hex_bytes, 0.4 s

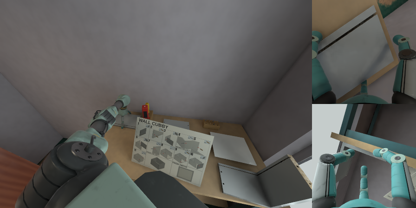R 385 689 3, 57 39 72, -74 -14 66, 50, tips 0 -33 146, 29 16 147, -28 16 146. L -314 693 650, -30 95 6, -93 -31 19, 142, tips 0 79 147, 85 -49 136, -85 -49 137. Base. Head 39 39. Camera 1511, 0 63 78, 100 0 0

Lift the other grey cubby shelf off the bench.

8007FC7FF800800800A5C8008008008008008008008008008017FD7FB800800800A658005A081B49A9FF859B74A09849800800800800800
